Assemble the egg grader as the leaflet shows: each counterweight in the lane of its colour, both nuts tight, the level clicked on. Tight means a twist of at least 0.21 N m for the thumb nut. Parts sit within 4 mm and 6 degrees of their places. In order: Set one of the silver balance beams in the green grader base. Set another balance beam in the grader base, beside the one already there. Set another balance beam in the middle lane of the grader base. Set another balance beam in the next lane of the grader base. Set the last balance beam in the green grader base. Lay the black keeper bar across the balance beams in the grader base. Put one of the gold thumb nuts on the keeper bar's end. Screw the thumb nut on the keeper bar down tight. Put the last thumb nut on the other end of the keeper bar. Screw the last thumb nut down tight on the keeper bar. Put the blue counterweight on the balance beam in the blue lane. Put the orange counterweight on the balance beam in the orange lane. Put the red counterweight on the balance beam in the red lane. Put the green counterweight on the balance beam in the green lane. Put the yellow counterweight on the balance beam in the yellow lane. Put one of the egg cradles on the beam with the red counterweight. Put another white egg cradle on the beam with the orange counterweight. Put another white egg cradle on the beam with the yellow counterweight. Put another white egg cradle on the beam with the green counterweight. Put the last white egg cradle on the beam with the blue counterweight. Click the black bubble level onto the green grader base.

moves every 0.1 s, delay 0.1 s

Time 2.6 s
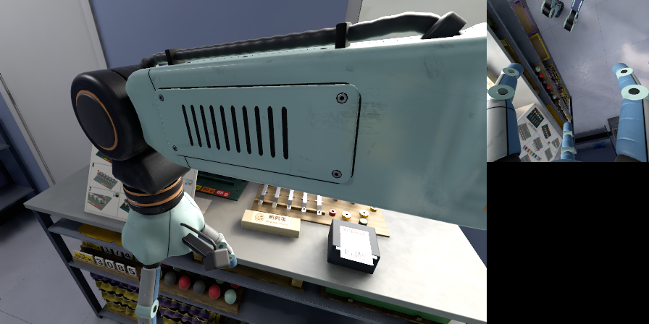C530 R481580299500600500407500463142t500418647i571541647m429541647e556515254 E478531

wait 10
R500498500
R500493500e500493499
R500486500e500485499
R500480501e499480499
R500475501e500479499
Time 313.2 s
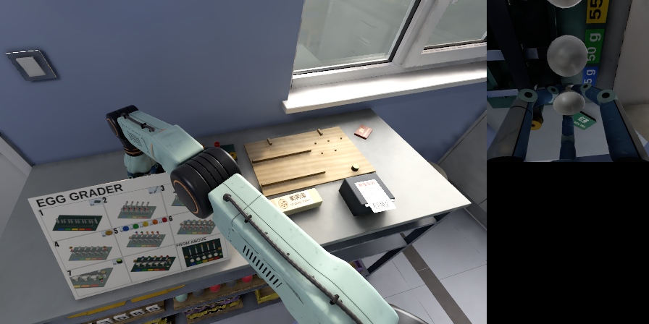C548 R423660368494600495464493407013t500486646i512508645m488507645e489586313 E485548

R499504500
hold
hold
Ri492495496m508496496
R500499500t500503499i496498499m504498499
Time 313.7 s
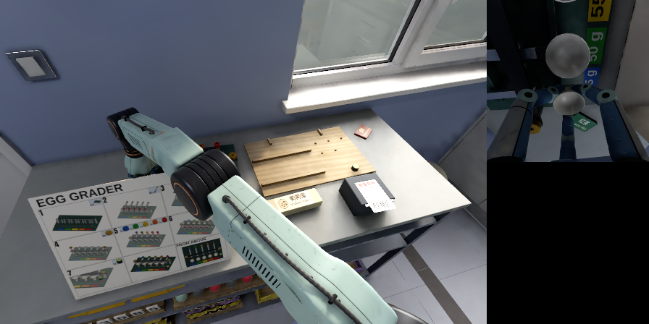C548 R423662368494600495464493407013t500486645i512508645m488507645e489587313 E485548

Rt500499500i501500500m499500500
R500499500t500497500i502501500m498501500
R500499500t500495500i504502500m496502500
R500497500t500486500i512507500m488507500
R500490500t500485500i514507500m486508500
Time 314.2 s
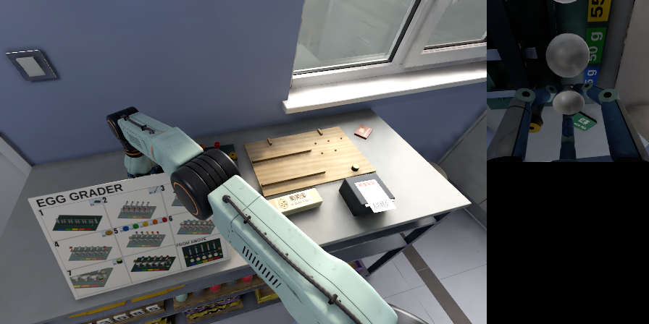C548 R423661368494600495464493407020t500482646i515509646m485509646e489587313 E485548

R501481500t500495501i505503501m495503501
R506471501500501499500t500501501m499500501
R514466502500502499500
R532476505500505500500t500501500i499499500
R550489507500507499500
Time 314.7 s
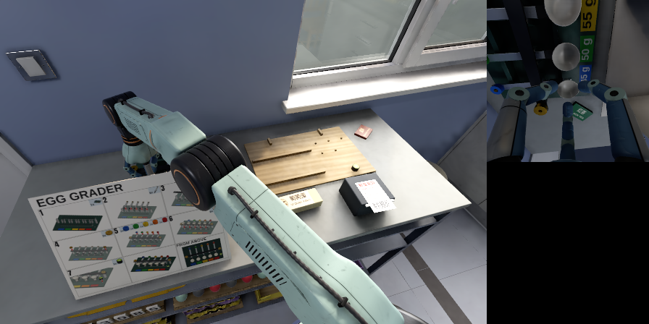C548 R427648369495600495462493408037t500474647i523514647m477513647e491578312 E485548

R561497508500509499500
R563498508500510499500
R565499509500510499500
R565500509500509498500
R565500509500510498500
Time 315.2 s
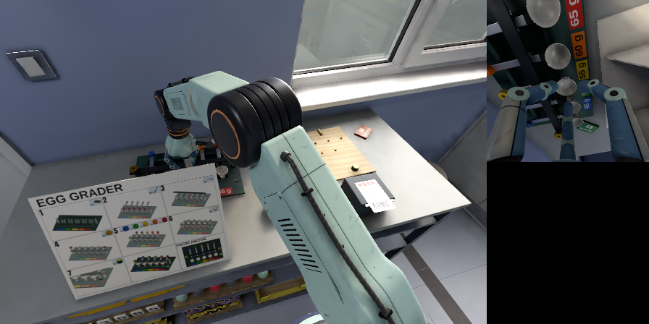C548 R460647374495600496446494416037t500474647i523513647m477513647e509551313 E485548

R565500509499510498500
R566500509499510498500
R566500509500510498500
R565499509500510499500
R564499509500510499500
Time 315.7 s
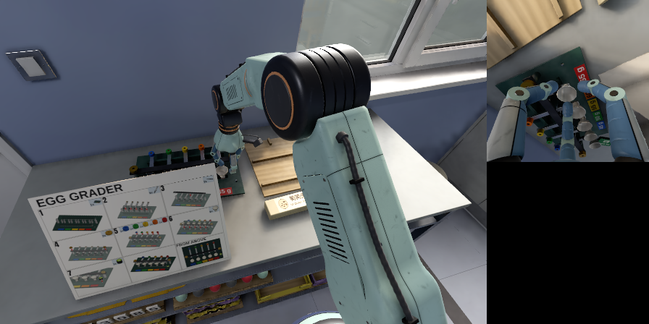C548 R496647379496600497431495427037t500474647i523513647m477513647e527540313 E485548

R564500509500510498500
R565500509500509498500
R565500509500509498500
R565500509501510498500
R564500510501510499500
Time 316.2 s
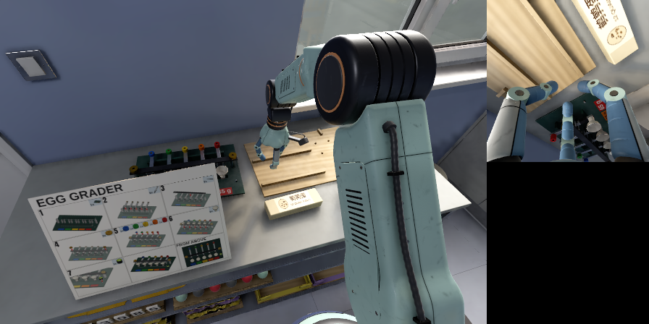C548 R532647384497600498419496441037t500474647i523513647m477513647e543537314 E485548

R564500509500510499500
R565500509500510499500
R564500509501510498500
R565500509501510498500
R565500509500510499500
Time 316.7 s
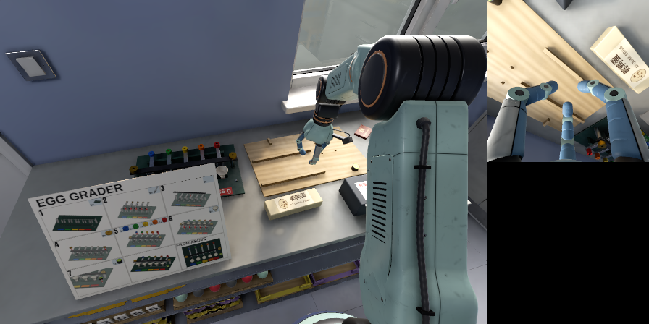C548 R567647389498600499409498458037t500474647i523513647m477513647e559538317 E485548

R564500510500510499500
R565501509501510499500
R563503509501509499500
R561507508501509498500
R546519506500507498500
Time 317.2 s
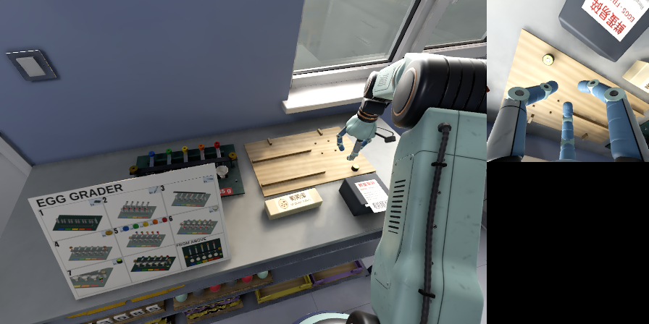C548 R602648395499600500403499475037t500474647i523513647m477513647e576546321 E485548

R529530504500505499500
R513531502
R504524501
R500513500
hold
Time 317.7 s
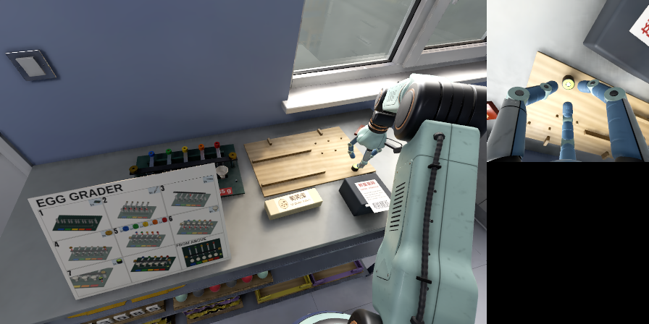C548 R613661396500600499402500481037t500474647i523513647m477513647e584558325 E485548

hold
hold
R500508500
R500516499
R500519499
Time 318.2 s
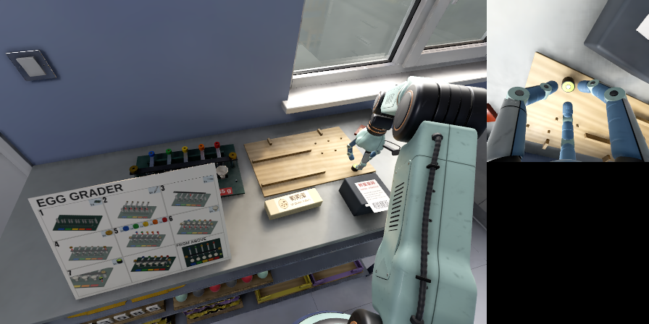C548 R613664396500600500402500481037t500474647i523513647m477513647e584559326 E485548

R500516500t500505500i495497500m505498500
R499510500
Rt500505500m505497500
R500501501t500505500i495497500m505497500
Rt500503499i496498498m504497498
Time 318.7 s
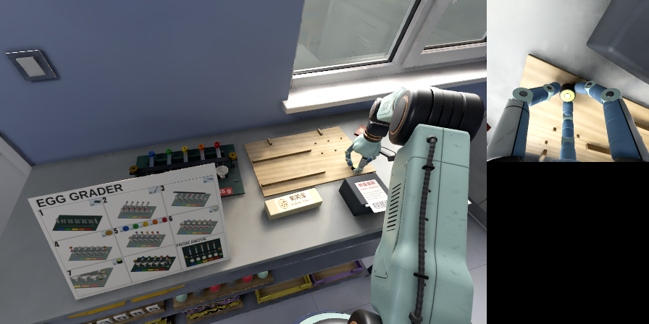C548 R613669396500600500402500481026t500479647i518510647m482511647e585562327 E485548

R500501500t500508497i489494495m511494495
Rt500513493i483490490m517490490
Rt500516493i481489489m519489489
Rt500515493i481489489
hold
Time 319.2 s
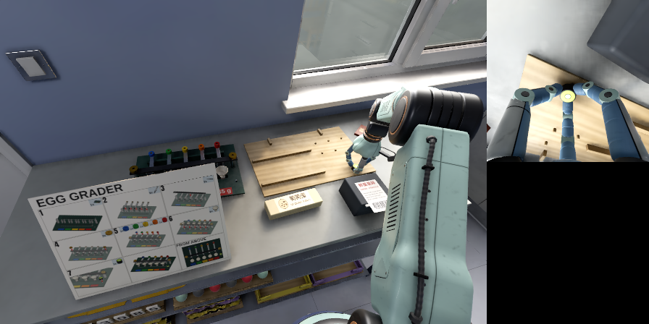C548 R613670396500600500402500481020t500482646i516509646m484509646e585562328 E485548

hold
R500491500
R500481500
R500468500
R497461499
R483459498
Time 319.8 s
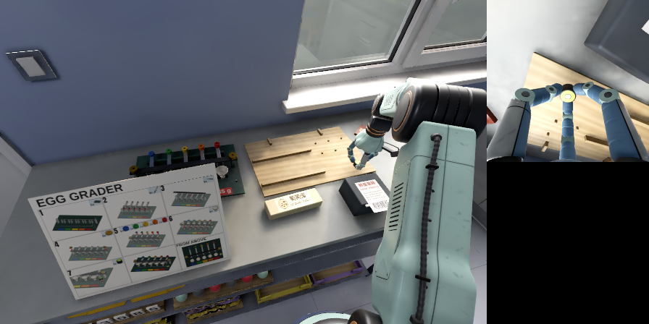C548 R613662396500600500402500481020t500482646i515509646m484509646e584558326 E485548

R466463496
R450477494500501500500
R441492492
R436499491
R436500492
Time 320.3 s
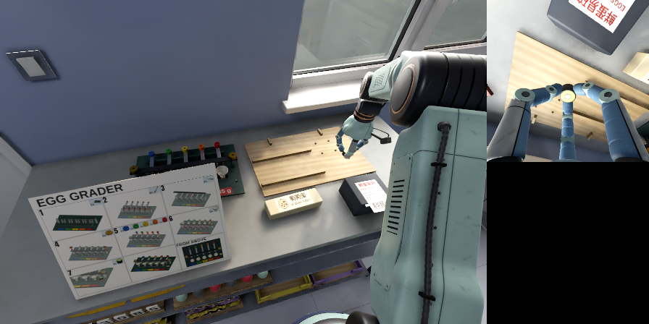C548 R593647393500600501402501482020t500482646i515509646m484509646e572544320 E485548

R436500492
R436500492t500491505i510506506m491506506
R439500492500501501500
R461500495i509506505
hold
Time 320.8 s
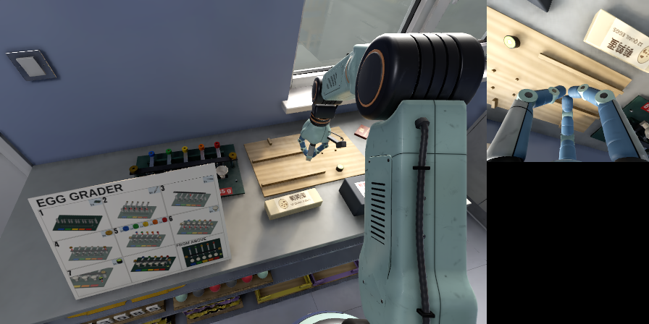C548 R559647389501600501402501482010t500486645i511506645m489506645e556537316 E485548

R501500500
hold
R500500500
Rt500498500i502501500m498502500
R506500501t500491500i508505500m492505500
